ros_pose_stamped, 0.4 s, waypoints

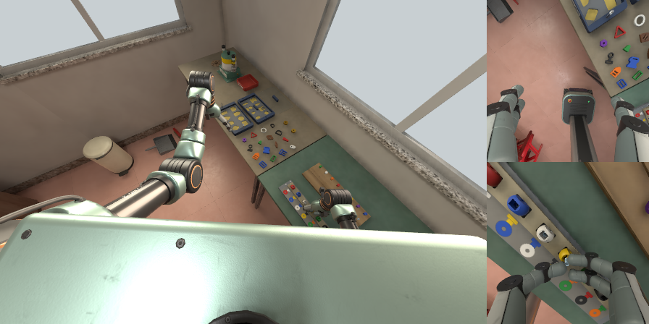R 293 -330 34, 0 0 -100, -5 -100 0, 1, tips 0 -10 129, 12 8 130, -12 8 130. L 598 165 261, 0 0 -100, 0 -100 0, 126, tips 0 75 145, 12 -74 147, -12 -74 147. Base. Camera 118 2 853, 47 2 -88, 5 -100 0
right_pose: {position: {x: 0.2933, y: -0.3297, z: 0.0340}, orientation: {x: -1.000, y: 0.027, z: 0.000, w: 0.001}}
right_gripper: {position: 0.0009}
right_thumb: {thumb_x: 0.0000, thumb_y: -0.0102, thumb_z: 0.1295}
right_index: {index_x: 0.0115, index_y: 0.0079, index_z: 0.1304}
right_middle: {middle_x: -0.0115, middle_y: 0.0076, middle_z: 0.1300}
left_pose: {position: {x: 0.5985, y: 0.1647, z: 0.2614}, orientation: {x: -1.000, y: 0.000, z: 0.001, w: 0.000}}
left_gripper: {position: 0.1261}
left_thumb: {thumb_x: 0.0000, thumb_y: 0.0751, thumb_z: 0.1454}
left_index: {index_x: 0.0115, index_y: -0.0741, index_z: 0.1465}
left_middle: {middle_x: -0.0115, middle_y: -0.0741, middle_z: 0.1465}
base: {forward: 0.0000, left: 0.0000, turn_left: 0.000}

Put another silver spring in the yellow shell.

right_pose: {position: {x: 0.2937, y: -0.3300, z: 0.0309}, orientation: {x: -1.000, y: 0.027, z: -0.001, w: 0.001}}
right_gripper: {position: 0.0000}
right_thumb: {thumb_x: 0.0000, thumb_y: -0.0097, thumb_z: 0.1293}
right_index: {index_x: 0.0115, index_y: 0.0072, index_z: 0.1302}
right_middle: {middle_x: -0.0115, middle_y: 0.0074, middle_z: 0.1301}
left_pose: {position: {x: 0.5983, y: 0.1647, z: 0.2615}, orientation: {x: -1.000, y: 0.000, z: 0.001, w: 0.000}}
base: {forward: -0.0001, left: -0.0003, turn_left: 0.000}
